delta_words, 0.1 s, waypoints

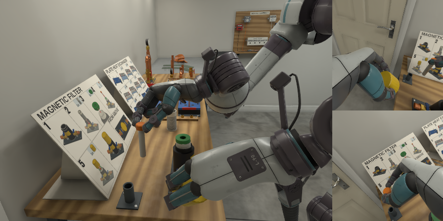R -66 235 485, -60 57 -56, -68 0 73, 10, tips 22 37 153, 24 78 155, 9 56 79. L 42 279 313, -29 77 57, 89 0 45, 50, tips 21 -23 153, 30 -92 154, 5 -94 155. Base. Camera 457, -1 39 92, 100 3 0

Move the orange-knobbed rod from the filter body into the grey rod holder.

R left 38 down 38 near 30 cw 10 close 10t501507499i501494499m500500501 L right 0 tipaway 0 close 16t501481497i500509498m501507498 B500501500
